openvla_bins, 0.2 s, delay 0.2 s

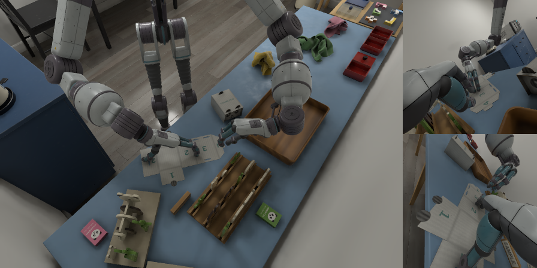R -123 98 938, 5 74 67, 99 -14 9, 119, tips 21 -44 130, 29 160 131, 6 160 131. L 96 28 901, -55 53 65, 82 21 53, 13, tips 22 -42 153, 30 -75 154, 6 -75 154. Base. Camera 1631, 0 -56 -83

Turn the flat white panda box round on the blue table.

127 128 128 128 129 131 255 128 128 128 128 128 128 128 128 128 128 128 128 128 128 128 28 128 128 128 128 128 128 128 128 128 128 128 128
